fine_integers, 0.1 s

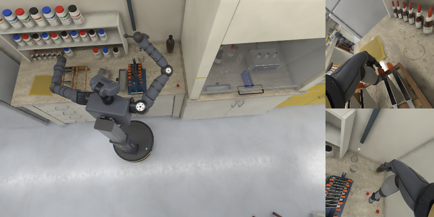R 599 -118 478, 0 0 -100, 100 0 0, 96, tips 15 -12 123, 21 106 124, 4 106 125, -13 107 122, -28 104 102. L 431 724 102, 0 0 -100, 25 -97 0, 7, tips 15 -32 124, 15 -63 125, 7 -44 70, -10 -40 62, -21 -39 56. Base. Camera -382 -475 1690, 35 7 -93, 18 -98 -1
59903,-11833,47834,-22206,-22216,8,9600,1494,-1203,12306,2111,10564,12424,395,10632,12533,-1254,10668,12163,-2815,10435,10223,43056,72405,10189,-31154,-3966,-23,683,1501,-3166,12443,1518,-6334,12528,681,-4364,6950,-960,-4037,6178,-2100,-3943,5595,0,0,0

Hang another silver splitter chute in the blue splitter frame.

59900,-11852,47835,-22206,-22217,3,9600,1492,-1200,12307,2112,10562,12425,393,10631,12533,-1256,10666,12164,-2816,10434,10224,43074,72478,11169,-31155,-3967,-27,0,1556,-3971,12217,1600,-5707,12378,679,-4361,6712,-960,-4035,5933,-2082,-3940,5465,0,2,0
